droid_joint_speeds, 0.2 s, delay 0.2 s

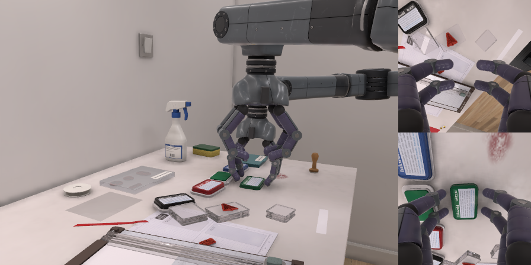R joints 86 21 -89 82 86 -89 -122, 702 -9 24, 0 0 -100, -100 -4 0, 72, tips 22 -46 176, 22 46 176, -22 46 176, -22 -46 176. L joints 108 58 -102 90 -81 93 -120, 617 266 149, 0 0 -100, -88 -48 0, 40, tips 22 29 156, 22 -29 156, -22 -29 156, -22 29 156. Torso joints 452. Camera 420 934 331, 44 -88 -18, -89 -45 2

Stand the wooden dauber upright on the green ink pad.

[0.18, 0.25, 0.15, 0.31, 0.17, -0.23, 0.00, 0.67, 0.000, 0.011, -0.010, 0.000, -0.025, -0.012, 0.000, -0.021, -0.012, 0.000, 0.021, -0.012, 0.00, -0.01, 0.00, -0.01, 0.00, 0.00, 0.00, 0.74, 0.000, 0.000, 0.000, 0.000, 0.000, 0.000, 0.000, 0.000, 0.000, 0.000, 0.000, 0.000, 0.000]
